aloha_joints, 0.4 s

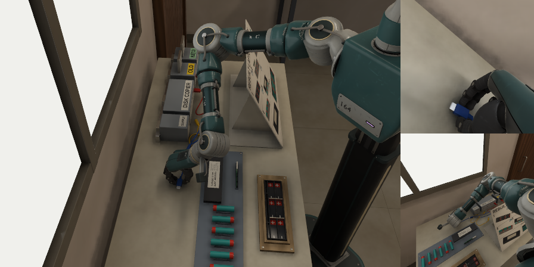R joints 58 60 -98 112 23 -81 113, 449 -291 15, -5 -7 -100, 73 -69 1, 17, tips 15 30 124, 23 62 125, 6 63 125, -10 40 66, -21 39 60. Torso joints 742. Base. Camera 826 385 1012, -39 -58 -71, -83 55 1
[1.007, 1.050, -1.713, 1.948, 0.407, -1.413, 1.972, 0.18, 0.015, 0.030, 0.124, 0.023, 0.062, 0.125, 0.006, 0.063, 0.125, -0.010, 0.040, 0.066, -0.021, 0.039, 0.060, 0.742, 0.000, 0.000, 0.000]

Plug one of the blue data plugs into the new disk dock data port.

[1.003, 1.047, -1.716, 1.941, 0.407, -1.411, 1.970, 0.00, 0.015, 0.035, 0.124, 0.023, 0.057, 0.125, 0.006, 0.059, 0.125, -0.009, 0.040, 0.066, -0.021, 0.039, 0.060, 0.742, 0.000, 0.000, 0.000]
